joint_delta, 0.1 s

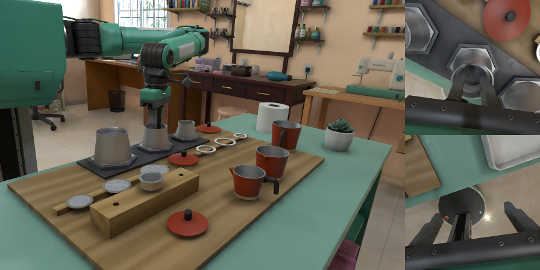R joints 109 52 -80 132 -65 100 -97, 381 -197 267, 1 0 -100, 0 -100 0, 110. L joints 101 73 -107 134 -92 83 -87, 403 316 84, 0 0 -100, 53 -85 0, 26. Torso joints 594. Base. Camera 1099 -144 337, -69 65 -31, 67 74 6

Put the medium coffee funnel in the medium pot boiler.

L500501500499501500498492 B500500500
